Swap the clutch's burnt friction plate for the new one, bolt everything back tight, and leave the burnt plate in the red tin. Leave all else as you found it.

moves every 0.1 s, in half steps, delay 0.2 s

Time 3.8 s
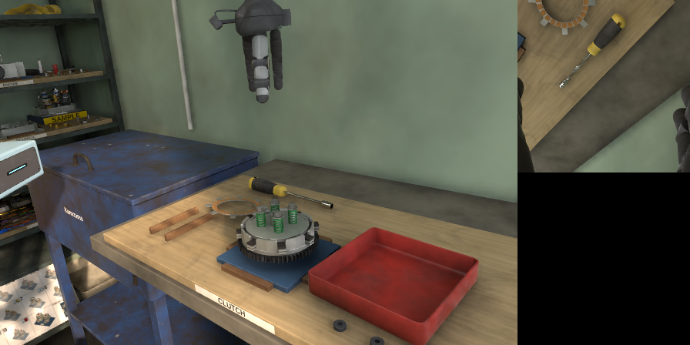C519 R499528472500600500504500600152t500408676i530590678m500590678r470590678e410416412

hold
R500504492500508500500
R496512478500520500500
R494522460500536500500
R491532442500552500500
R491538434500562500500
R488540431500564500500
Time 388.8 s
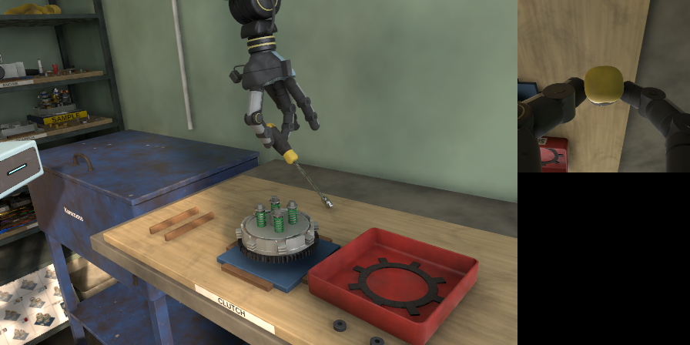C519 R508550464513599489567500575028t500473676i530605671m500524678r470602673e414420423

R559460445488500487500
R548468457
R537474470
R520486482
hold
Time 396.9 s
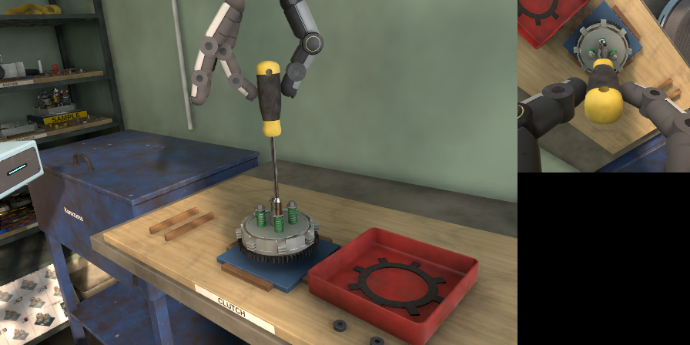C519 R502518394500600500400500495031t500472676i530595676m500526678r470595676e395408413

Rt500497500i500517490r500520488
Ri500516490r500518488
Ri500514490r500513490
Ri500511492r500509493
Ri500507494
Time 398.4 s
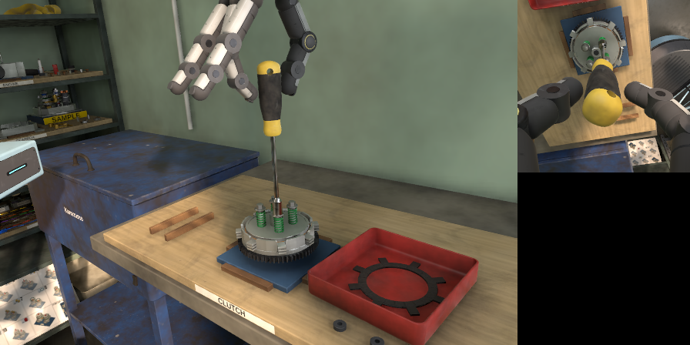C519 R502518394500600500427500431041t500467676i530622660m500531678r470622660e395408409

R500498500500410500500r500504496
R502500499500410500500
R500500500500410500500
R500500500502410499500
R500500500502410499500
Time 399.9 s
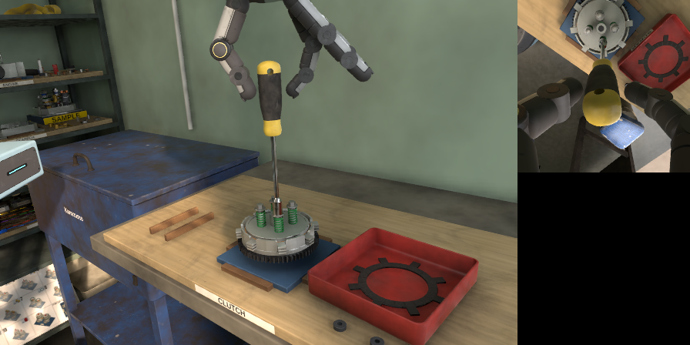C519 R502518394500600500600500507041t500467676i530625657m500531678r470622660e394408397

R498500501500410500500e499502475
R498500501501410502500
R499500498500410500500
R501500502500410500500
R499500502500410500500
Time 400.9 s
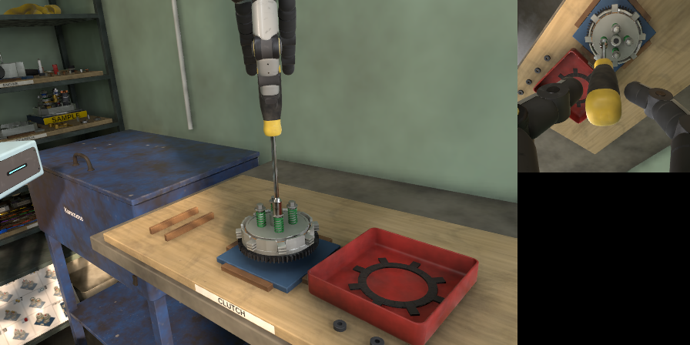C519 R502518394500600500486500599041t500467676i530625657m500531678r470622660e394409386

R499500498500410500500
R500500500500410500500t500502500m500498500r500503497
R500500500500410500500t500505500m500495500
R500500500500412500500m500491500
R499500498500440500500t500505500m500496500
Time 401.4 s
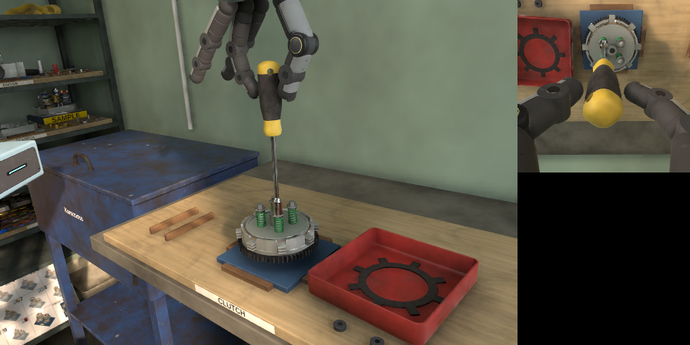C519 R502518394500600500418500557037t500469676i530625657m500529678r470621660e394410380

R500500500500474500500t500505500m500496500
Rt500503499i500499501m500495498r500503497
Rt500508497i500493506m500486495r500500499
R499500498500504500500t500513496m500478492r500496503
R500500500500530500500t500513495i500492506r500494505
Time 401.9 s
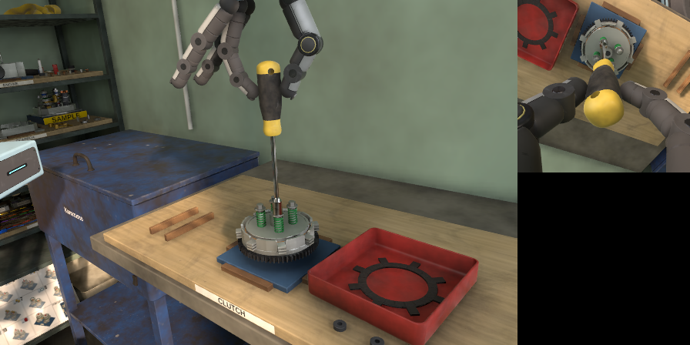C519 R502518394500600500405500532029t500472676i530623658m500525678r470619662e394411378

R500500500500564500500t500514495i500492506m500479492r500495504
R501500502500586500500i500492506r500496503
R498498501500592500500i500492505
R500498500500590500500t500513496i500492505r500497502
R500500500500590500500i500492505
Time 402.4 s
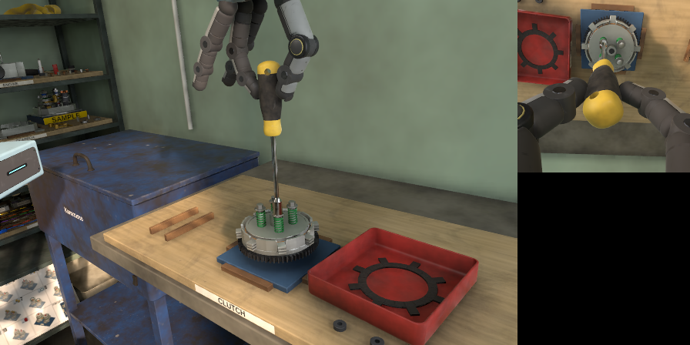C519 R502518394500600500436500577027t500473675i530611668m500524677r470611669e394409383

R500500500500590500500i500492505r500498501
R500500500500590500500i500492505
R500500500500590500500i500494503r500498501
R500498500500592500500r500496502
R500498500498590501500
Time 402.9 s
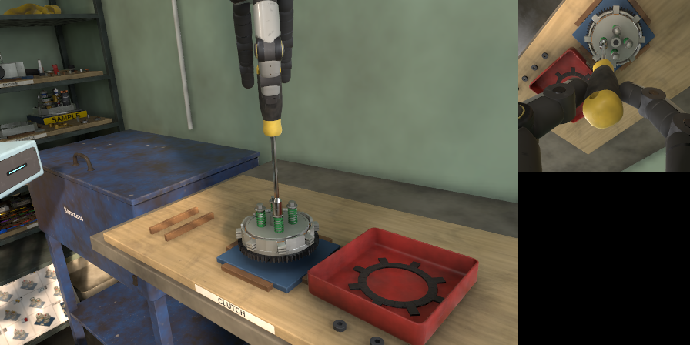C519 R502518394500600500513500599027t500473675i530599675m500524677r470607671e394408389

R500500500500590500500i500497501r500496502
R502500499500590500500r500495502e501498512
R499498498500590500500
R499500498500590500500r500495502
R500500500500590500500r500495502
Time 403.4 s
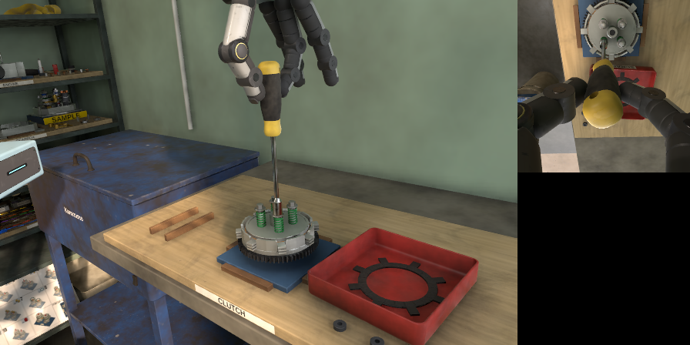C519 R502518394500600500581500558027t500473675i530595676m500524677r470600674e394408393

R500498500500590500500
R502500499500592500500
R500500500500590500500
R500498500500590500500
R499498498500590500500
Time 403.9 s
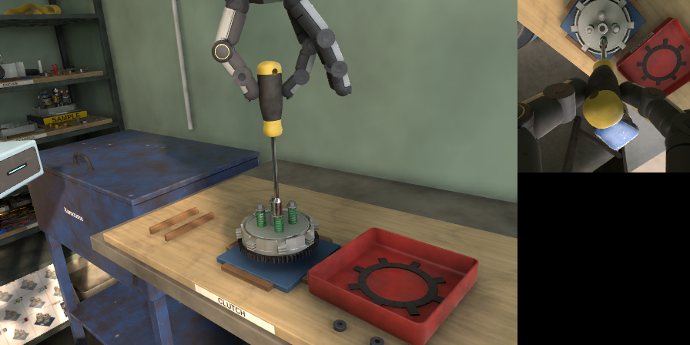C519 R502518394500600500598500480027t500473675i530595676m500524677r470595676e394407398

R498498499500590500500
R498498501500590500500
R498500501500590500500
R500500500500590500500
R500498500500590500500
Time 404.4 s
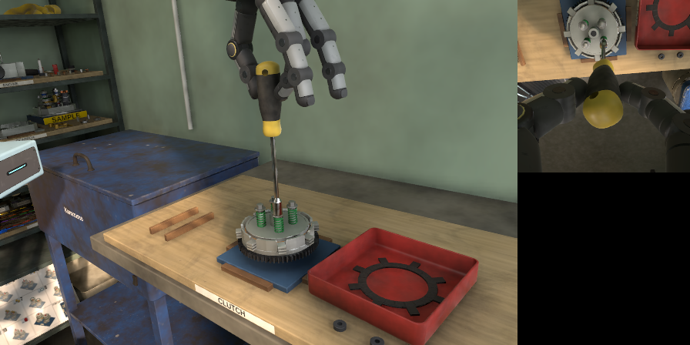C519 R502518394500600500553500415027t500473675i530595676m500524677r470595676e395407402

R500498500500590500500
R500498500500590500500
R498498499498592501500
R498500499498592501500
R498500501500590500500e499500511
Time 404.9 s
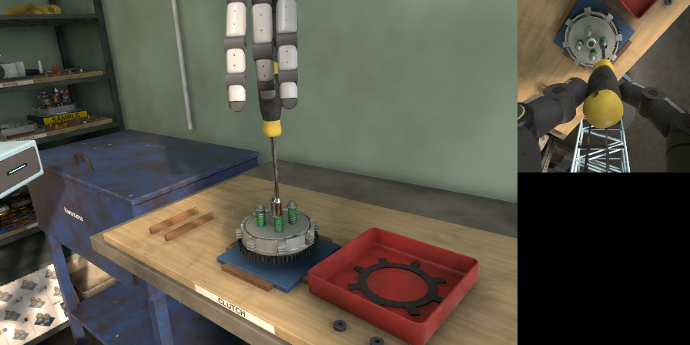C519 R502518394500600500474500404027t500473675i530595676m500524677r470595676e395407407

R500498500500590500500
R499498498500590500500
R501498502500590500500
R499498502500590500500
R500500500498588501500t500512496m500482494
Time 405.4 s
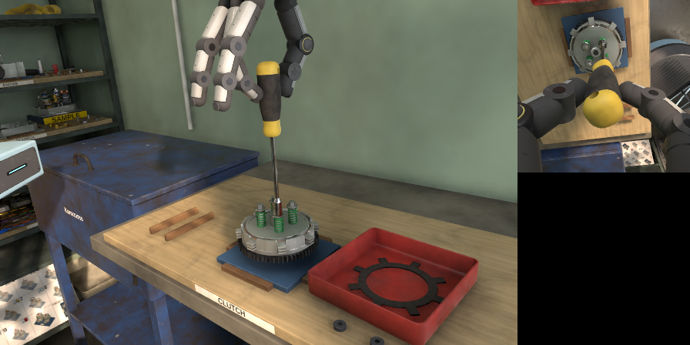C519 R502518394500600501412500453027t500473675i530595676m500524677r470595676e395408411

R500498500498560501500t500505499m500492498
R500498500500526500500t500499500m500500501
Rm500501500
Rt500499500
Rm500501499
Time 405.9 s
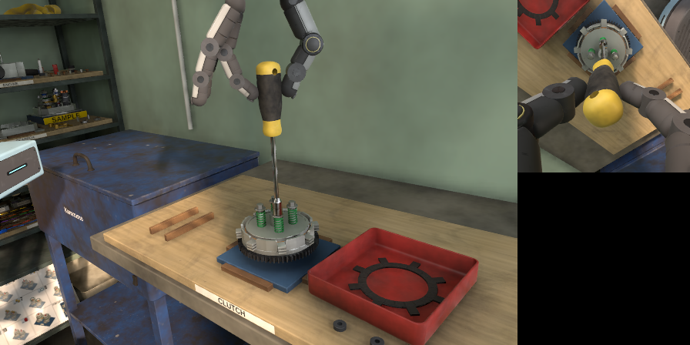C519 R502518394500600500400500495031t500471676i530595676m500525678r470595676e396408413

Rt500498499m500502499
Rt500496499m500503499
hold
Rt500498500i500512494m500503500r500512494
Rt500499501i500517491m500502501r500520489
Ri500517490r500520488
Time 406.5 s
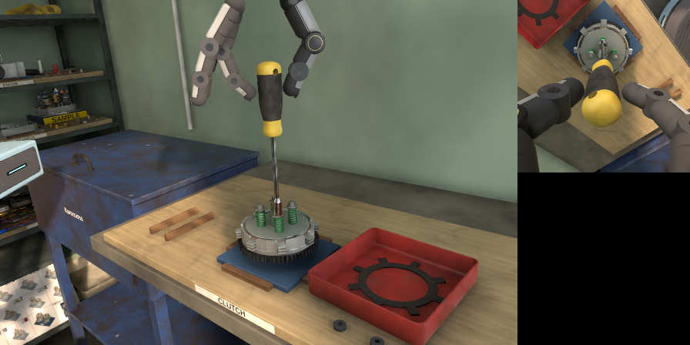C519 R502518394500600500400500495038t500468675i530597675m500529677r470597675e396408413

Ri500516489m500501501r500516489
Ri500514490r500511491
Ri500510492r500508494
R500500500500498500500i500505495r500505496
R500500500500472500500i500502498
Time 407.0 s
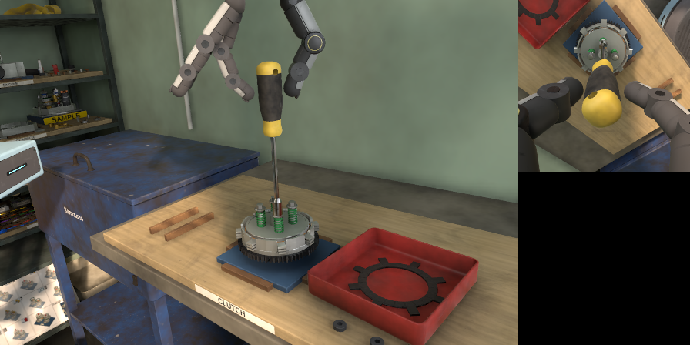C519 R502518394500600500400500495040t500467676i530623659m500531678r470622659e396408413

R500500500500436500500i500504496
R500500500500414500500i500503497
R500500500500410500500i500505496
R500500500500410500500i500503497
R502498499500410500500
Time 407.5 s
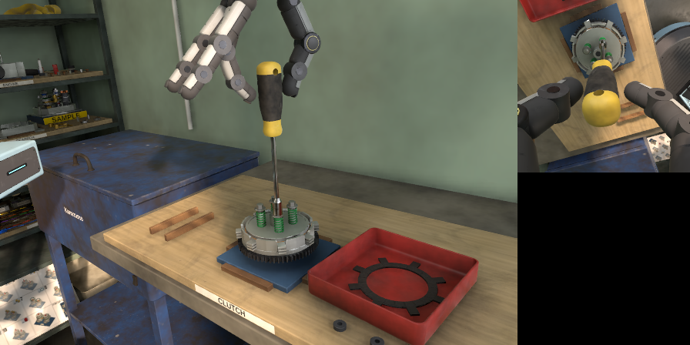C519 R502518394500600500417500444040t500467676i530621661m500531678r470625657e395408410

R502498499500410500500i500504496
R500500500500410500500i500503497
R500500500500410500500
R500500500500410500500
R500500500500410500500i500503497
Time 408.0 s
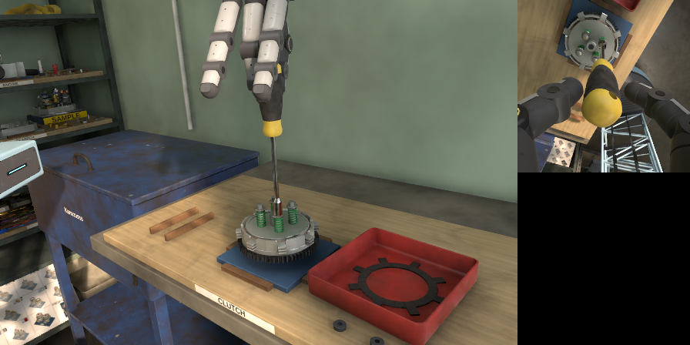C519 R502518394500600500484500401040t500467676i530620661m500531678r470625657e395407406

R500500500500410500500
R500498500500410500500i500503497
R502500501500410500500i500503497
R501500502501410502500i500503497
R500500500501410502500i500503497
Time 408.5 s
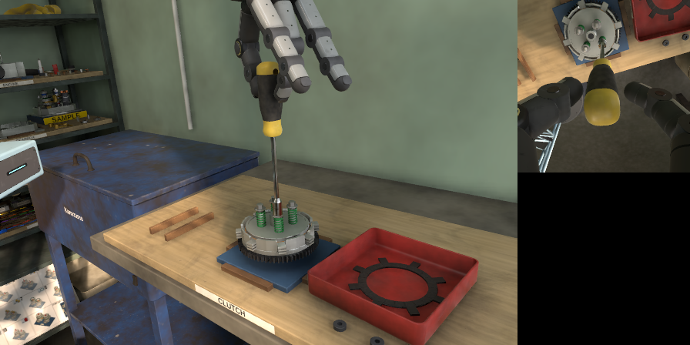C519 R502518394500600500561500421040t500467676i530617663m500531678r470625657e395407402

R500500500500410500500i500504496e497500476
R500500500502410499500
R500500500500410500500i500506495
R500500500500410500500
R498500501500410500500
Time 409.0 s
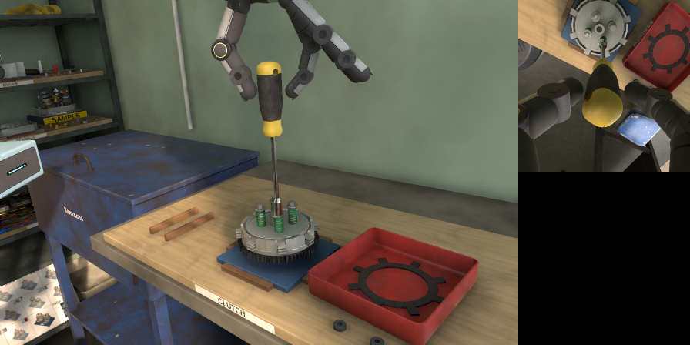C519 R502518394500600500600500491040t500467676i530616665m500531678r470625657e394408397

R500500500500410500500i500505496
R500500500500410500500i500505496
R500500500501410502500i500505496
R498500501501410502500i500504496
R500500500500410500500i500503497
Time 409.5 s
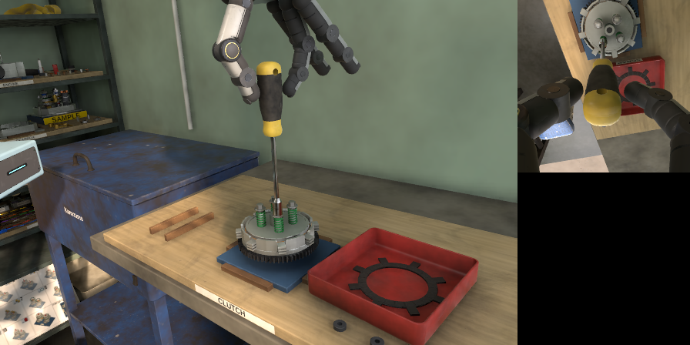C519 R502518394500600500575500567040t500467676i530622660m500531678r470625657e394408392

R500500500500410500500
R498500501500410500500
R500500500500410500500
R498500499500410500500
R498500501500410500500
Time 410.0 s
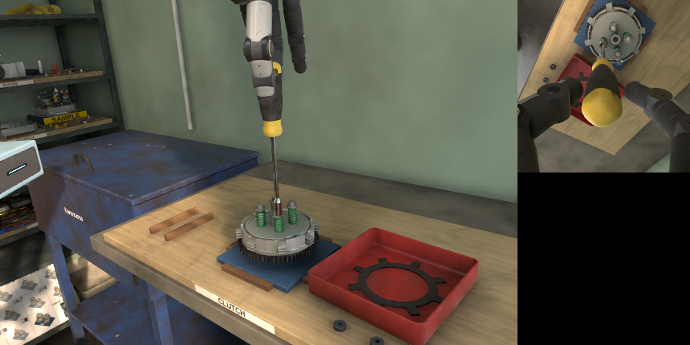C519 R502518394500600500502500600040t500467676i530624657m500531678r470625657e394409388

R500500500500410500500
R500500500500410500500
R499500498500410500500t500502500m500497500
R499500498500410500500t500505500m500495500e501508466
R500500500500412500500m500495500
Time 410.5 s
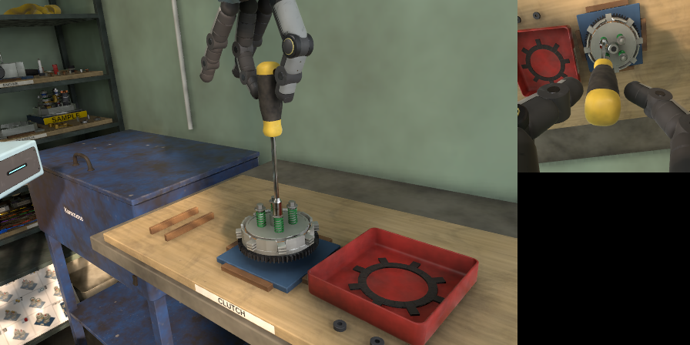C519 R502518394500600500428500570040t500467676i530625657m500530678r470625657e394410382

R500500500500440500500t500505500m500495500
R501500502500474500500t500505500m500495500
Rt500501500m500498500
R500500500t500506498i500497503m500490497r500498502
R499500498500504500500t500511496i500493506m500482493r500494505
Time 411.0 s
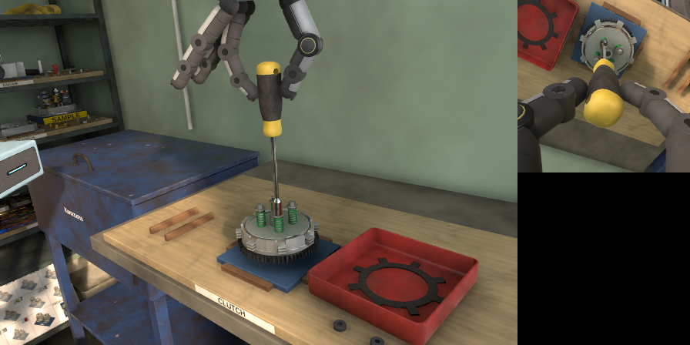C519 R502518394500600500405500532030t500473676i530625657m500526679r470625657e394411377

R500500500500532500500t500514495m500478491r500491508
R500500500500568500500i500492506r500492507
R499498502500588500500t500514495i500492506m500479492r500492506
R498498501500592500500i500492506r500492506
R500498500500592500500i500492505
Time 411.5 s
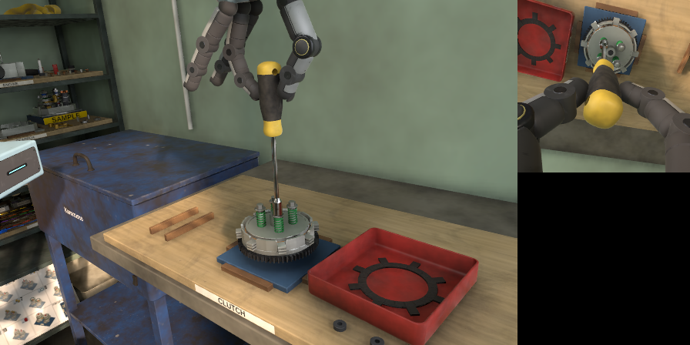C519 R502518394500600500426500567026t500474675i530615665m500523677r470614666e394410381

R499498498500590500500i500492505r500498501
R499500498500590500500i500492505
R500500500500590500500i500492505
R500498500500590500500i500493504r500497502
R502498499500590500500i500496502r500495503
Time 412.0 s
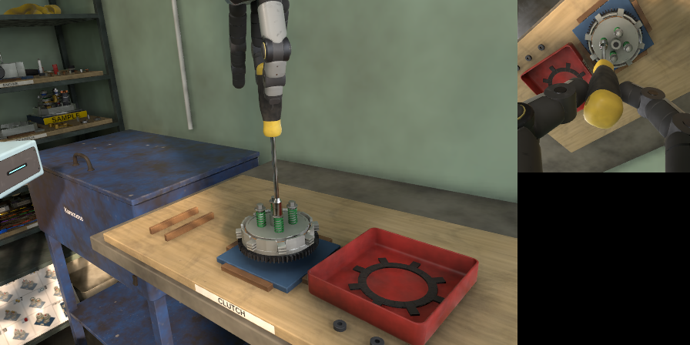C519 R502518394500600500498500600026t500474675i530603673m500523677r470608670e394409387

R499498498500590500500
R500498500500590500500i500498501r500498501
R500498500500590500500r500498501
R502498499500590500500
R499498498500590500500
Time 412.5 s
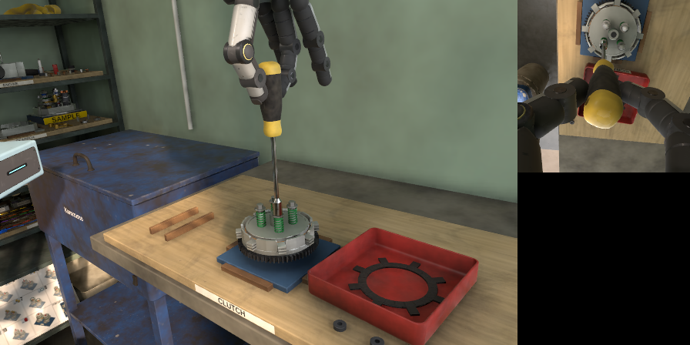C519 R502518394500600500572500570026t500474675i530598675m500523677r470603673e394408392

R499498498500590500500i500499500r500498501
R500498500500592500500
R500498500500592500500
R499498498498590501500i500498501r500498501
R498498499500590500500
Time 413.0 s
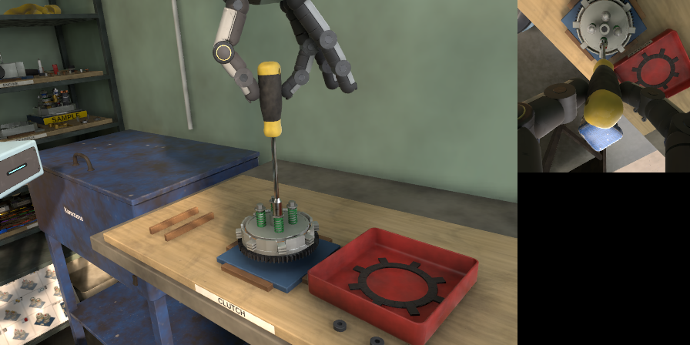C519 R502518394500600500600500495026t500474675i530597676m500523677r470601674e394407397

R500500500500590500500
R499498498500590500500
R500498500500590500500
R500498500500590500500
R498498501500590500500
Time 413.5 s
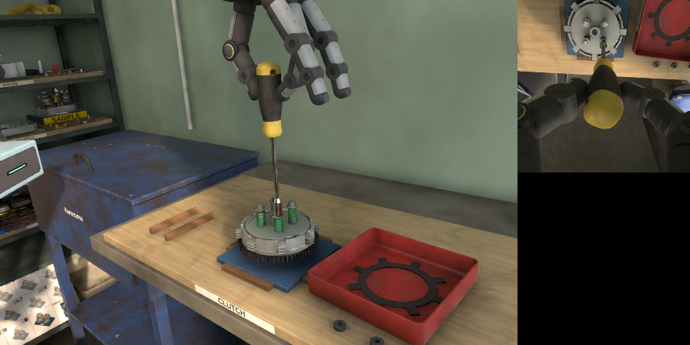C519 R502518394500600500565501424026t500474675i530595677m500523677r470600675e395407402

R498498499498590501500e499500511
R498498499498590501500
R500498500500590500500
R500498500499590498500
R500498500499590498500
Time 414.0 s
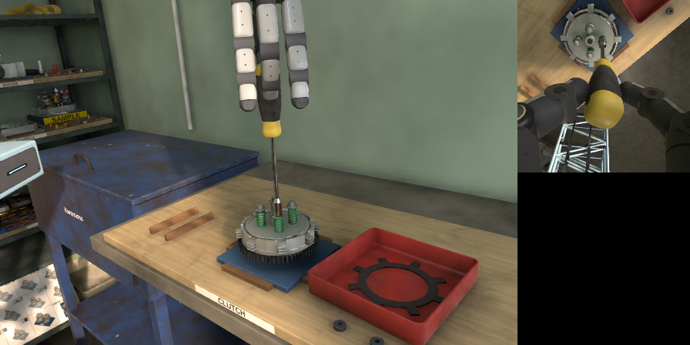C519 R502518394500600500489500401026t500474675i530595677m500523677r470600675e395407405

R498498501500592500500
R498498501500592500500
R500498500500590500500
R498498501500590500500
R500498500500590500500
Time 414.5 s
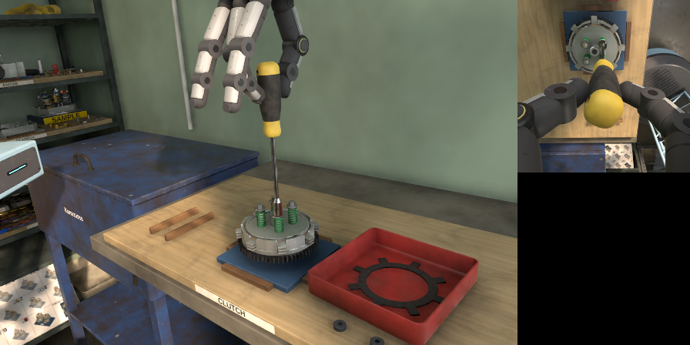C519 R502518394500600500419500441026t500474675i530595677m500523677r470600675e395407410

R500498500500586500500t500511496m500483494r500499500
R501498502500558500500t500504499m500493498
Rt500499500m500501500r500501500
Rr500501500
Rt500499500
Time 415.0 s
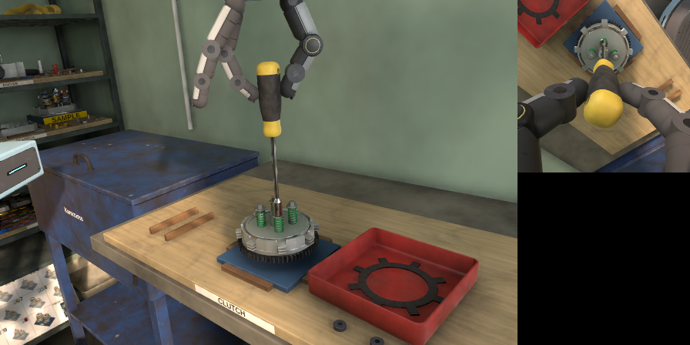C519 R502518394500600500400500496028t500473675i530595677m500524678r470599675e395408414

Rm500500499
Rt500497500m500502500
Rt500495500i500509496m500505500r500507496
Rt500495500i500517491m500505500r500513492
Ri500521487r500518488
Ri500517488m500502500r500516488
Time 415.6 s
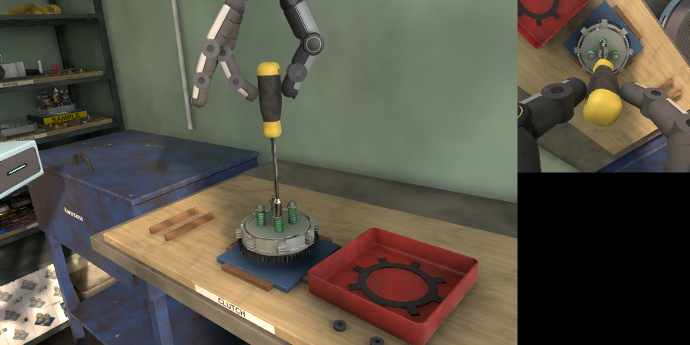C519 R502518394500600500400500495035t500469676i530599675m500528678r470603673e395408414

Ri500513489
Ri500509493r500508493
Ri500506495
hold
hold
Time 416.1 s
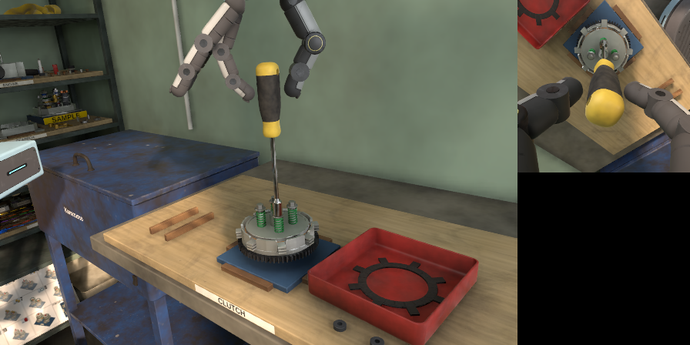C519 R502518394500600500400500495040t500467676i530623659m500531678r470622659e395408414

hold
hold
hold
R500500500500464500500
R499500498500428500500
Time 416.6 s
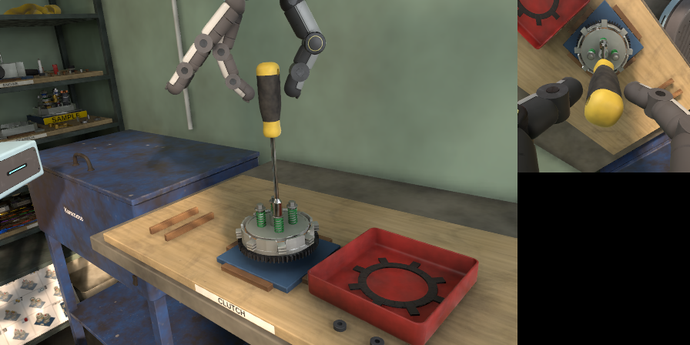C519 R502518394500600500400500495040t500467676i530624657m500531678r470624657e395408414

R499500498500410500500
R500500500500410500500
R500500500500410500500
R500500500500410500500
R500498500500410500500
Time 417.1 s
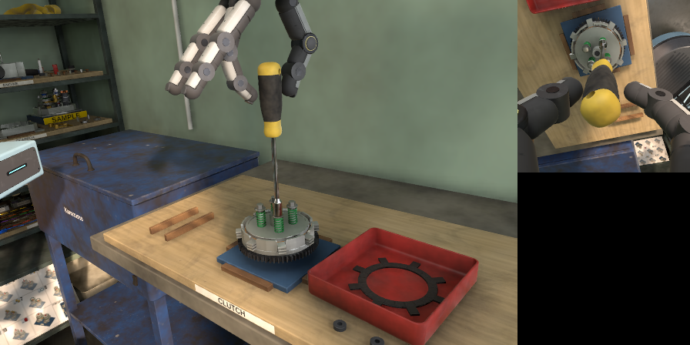C519 R502518394500600500424500435040t500467676i530624657m500531678r470624657e395408410

R500498500500410500500
R500500500500410500500
R502500499500410500500
R502500499500410500500
R500500500500410500500
